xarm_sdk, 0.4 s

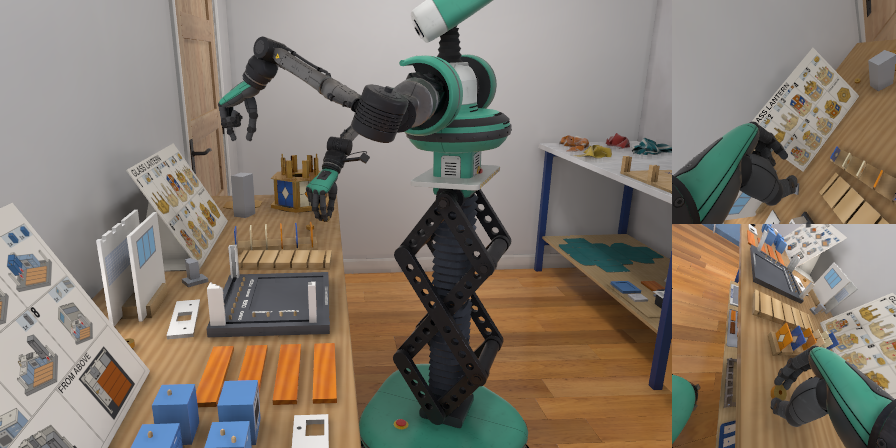R 324 159 58, 1 1 -100, 10 99 1, 17, tips 15 28 125, 24 59 126, 7 62 126, -10 40 58, -21 41 52. L 398 447 333, -2 0 -100, -99 -15 2, 15, tips 15 -26 124, 15 -68 125, 7 -43 74, -10 -40 66, -21 -39 60. Base. Camera -431 1528 513, 45 -85 -30, -89 -46 -2
right.set_servo_cartesian([324.4, 159.1, 58.2, 179.6, 0.4, 174.3])
right.set_gripper_position(152)
right.move_thumb(15.3, 28.3, 124.6)
right.move_index(23.6, 59.4, 125.8)
right.move_middle(6.8, 61.5, 125.8)
right.move_ring(-9.6, 40.5, 57.7)
right.move_little(-21.4, 40.7, 52.3)
left.set_servo_cartesian([397.9, 447.0, 333.1, 179.1, 0.0, -81.5])
left.set_gripper_position(131)
left.move_thumb(14.9, -26.0, 124.0)
left.move_index(15.1, -68.2, 125.3)
left.move_middle(6.6, -43.3, 74.1)
left.move_ring(-9.6, -40.1, 65.8)
left.move_little(-21.5, -39.3, 59.7)
base.move(0.0, 0.0, 0.0)

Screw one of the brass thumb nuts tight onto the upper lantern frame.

right.set_servo_cartesian([361.7, 112.7, 144.7, 179.4, 0.1, 165.4])
right.set_gripper_position(15)
right.move_thumb(15.4, 39.4, 121.6)
right.move_index(22.9, 54.9, 124.4)
right.move_middle(6.5, 57.1, 124.3)
right.move_ring(-10.6, 41.5, 56.7)
right.move_little(-21.4, 41.7, 51.2)
left.set_servo_cartesian([398.0, 447.3, 333.7, 179.1, 0.0, -81.5])
left.set_gripper_position(133)
left.move_thumb(15.1, -26.9, 124.0)
left.move_index(14.9, -67.8, 125.3)
left.move_middle(6.5, -43.4, 74.3)
left.move_ring(-9.6, -39.3, 65.0)
left.move_little(-21.7, -39.4, 59.3)
base.move(0.0, 0.1, 0.0)
